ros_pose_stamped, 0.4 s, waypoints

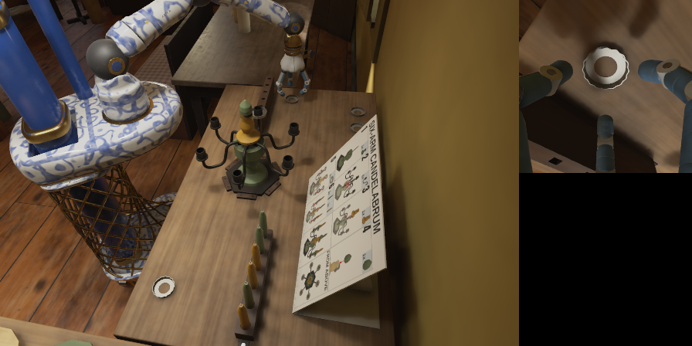R 653 11 813, -1 0 -100, -33 -94 0, 68, tips 0 -42 147, 37 21 147, -37 21 147. Base. Camera 111 -998 1551, 24 64 -72, 91 -40 -5
pose: {position: {x: 0.6528, y: 0.0113, z: 0.8134}, orientation: {x: 0.986, y: -0.168, z: -0.005, w: 0.001}}
gripper: {position: 0.0683}
thumb: {thumb_x: 0.0000, thumb_y: -0.0420, thumb_z: 0.1470}
index: {index_x: 0.0366, index_y: 0.0208, index_z: 0.1467}
middle: {middle_x: -0.0367, middle_y: 0.0211, middle_z: 0.1469}
base: {forward: 0.0000, left: 0.0000, turn_left: 0.000}

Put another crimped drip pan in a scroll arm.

pose: {position: {x: 0.6559, y: 0.0103, z: 0.7741}, orientation: {x: 0.985, y: -0.170, z: -0.002, w: 0.000}}
gripper: {position: 0.0680}
index: {index_x: 0.0363, index_y: 0.0207, index_z: 0.1461}
middle: {middle_x: -0.0367, middle_y: 0.0210, middle_z: 0.1470}
